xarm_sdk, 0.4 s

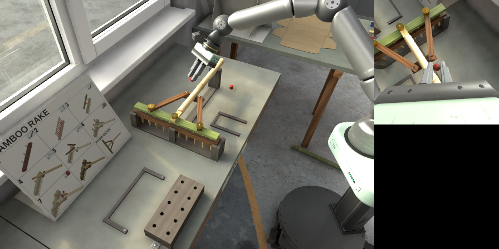R 642 -320 172, 53 28 -80, 46 -89 0, 16. Camera 743 625 878, -6 -69 -72, -100 8 0
arm.set_servo_cartesian([642.1, -319.7, 172.4, -179.8, -36.6, 27.1])
arm.set_gripper_position(123)

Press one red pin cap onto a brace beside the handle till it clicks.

arm.set_servo_cartesian([672.1, -286.2, 170.8, -179.9, -36.8, 26.2])
arm.set_gripper_position(3)
